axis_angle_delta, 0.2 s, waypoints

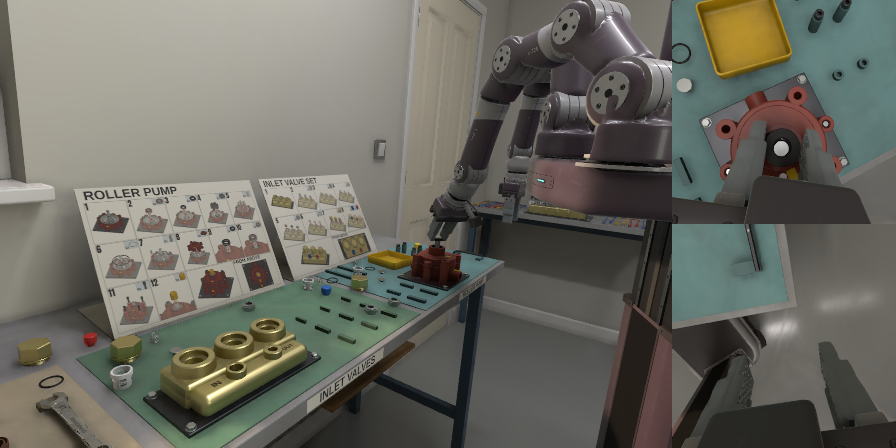R 111 -516 152, 1 -1 -100, -38 -93 0, 58. L 335 -246 128, 29 -44 -85, -84 -54 0, 31. Base. Camera 321 925 378, 26 -95 -20, -96 -27 5

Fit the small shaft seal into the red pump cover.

right position: 0.0 0.0 0.0
left position: 0.0 0.0 -1.1; rotation: 0.66 0.75 0.05 0.3; gripper: 2.9
